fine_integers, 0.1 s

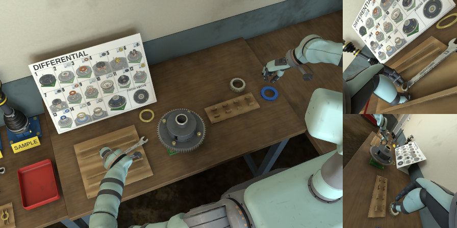R 473 -229 203, 0 0 -100, 58 82 0, 0, tips 12 30 105, 13 48 106, 5 37 63. L 471 406 22, 3 2 -100, -93 -36 -4, 26, tips 13 -20 104, 18 -59 105, 3 -59 105. Base. Camera -87 366 1180, 49 -18 -85, -37 -93 -1
47309,-22901,20350,9515,29923,33,0,1247,3009,10469,1332,4803,10550,490,3698,6262,47072,40622,2242,-25678,17536,-267,2617,1285,-1990,10415,1758,-5859,10532,318,-5874,10500,0,0,0

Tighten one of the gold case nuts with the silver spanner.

47301,-22922,20348,9516,29927,45,0,1283,3063,10424,1309,4781,10541,487,3686,6306,47055,40633,2933,-25677,17536,-266,2668,1303,-2008,10418,1755,-5826,10530,323,-5811,10536,2,5,0
